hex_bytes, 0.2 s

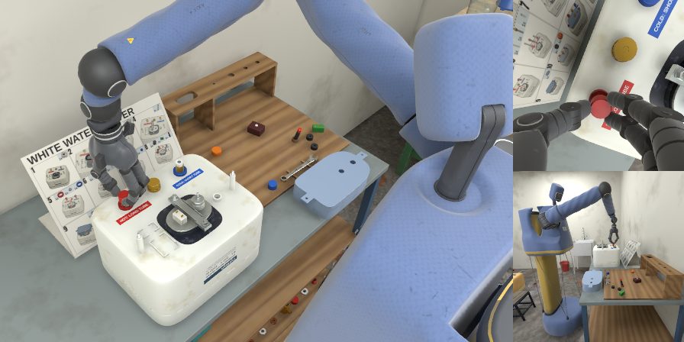R -262 868 794, 4 100 0, 92 -3 -40, 18, tips 0 -20 176, 15 20 178, -15 19 178. Base. Camera 1113, 5 70 71, 100 -7 0

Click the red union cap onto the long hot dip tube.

7FF8047FD800800800DCB8007B381580084980F80084A80F800800800
